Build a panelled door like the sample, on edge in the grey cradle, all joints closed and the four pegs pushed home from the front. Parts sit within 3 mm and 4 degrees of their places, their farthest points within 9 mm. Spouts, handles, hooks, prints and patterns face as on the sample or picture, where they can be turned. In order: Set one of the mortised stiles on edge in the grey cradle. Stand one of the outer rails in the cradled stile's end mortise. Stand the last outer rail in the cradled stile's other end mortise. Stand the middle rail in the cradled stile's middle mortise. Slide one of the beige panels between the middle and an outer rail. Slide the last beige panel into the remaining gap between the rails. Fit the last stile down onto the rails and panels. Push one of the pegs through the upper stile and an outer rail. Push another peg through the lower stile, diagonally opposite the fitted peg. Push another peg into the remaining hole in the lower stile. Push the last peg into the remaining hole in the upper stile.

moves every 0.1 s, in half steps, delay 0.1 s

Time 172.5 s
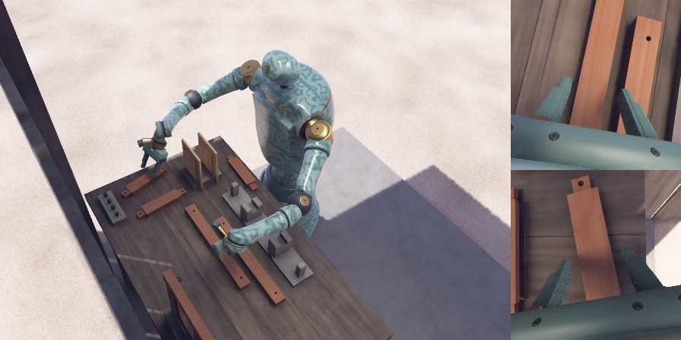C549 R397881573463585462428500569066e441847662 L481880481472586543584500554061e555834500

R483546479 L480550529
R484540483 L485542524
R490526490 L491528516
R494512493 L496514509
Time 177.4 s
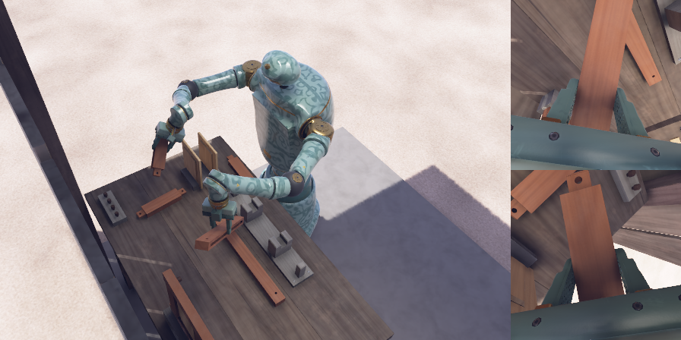C549 R416840570450586491417449478050e438820644 L483836469506597475595487473045e545807501

R523482491517466515500 L509460492476530493500e519492494
R518484488516466517500 L509462492474528493500e525488493
R515488485516468517500e503490493 L509466494474528491500e525490491
R510490479514468519500e501486496 L507466496474528491500
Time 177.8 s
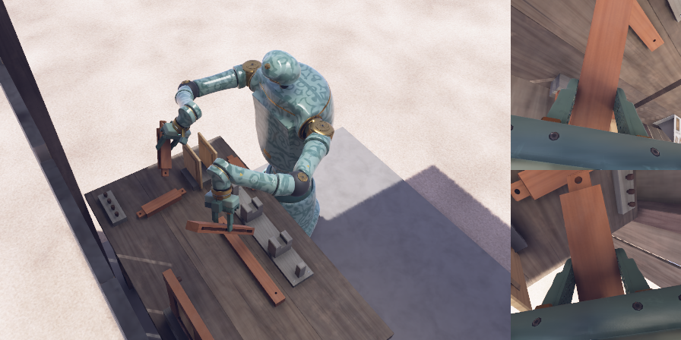C549 R420837568443581489431445452050e439818642 L484828467503590456586476456045e549805500

R502494479512468520500 L508468498474528491500
R497496474512466520500 L506468499474528491500
R494498473512468520500 L506472501474528491500
R488498472511470522500 L506472501474526491500
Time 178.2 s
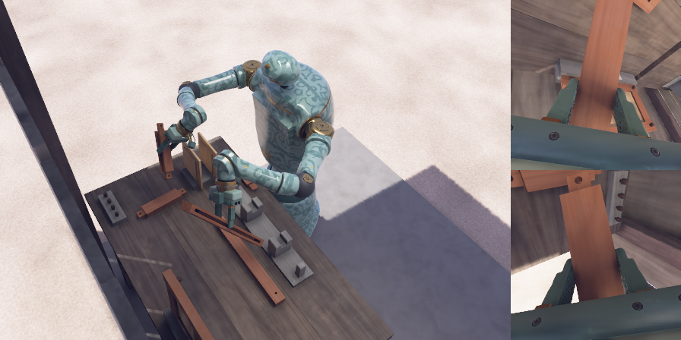C549 R420836563436574482453443433050e440818640 L485822466497580440574461445045e554805498

R486500472507472521500 L506474501474526491500
R490498484503482512500 L505482503484516493500
hold
hold
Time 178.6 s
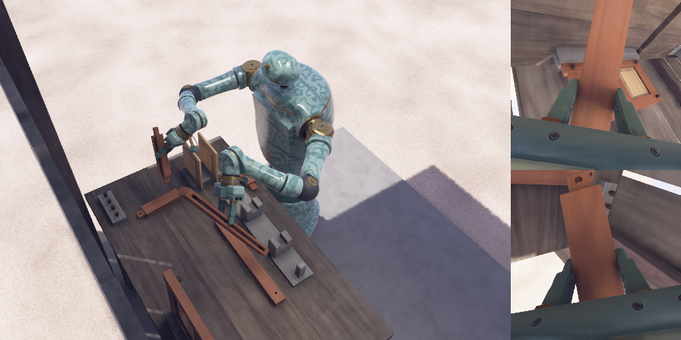C549 R418836558431568475470442424050e441822639 L486819466491570429563449441045e558807497

hold
R502498502500500502500 L502496502498500500500
hold
R500498498500498502500 L502494502494506499500
R497498495501494504500 L503486503482516494500
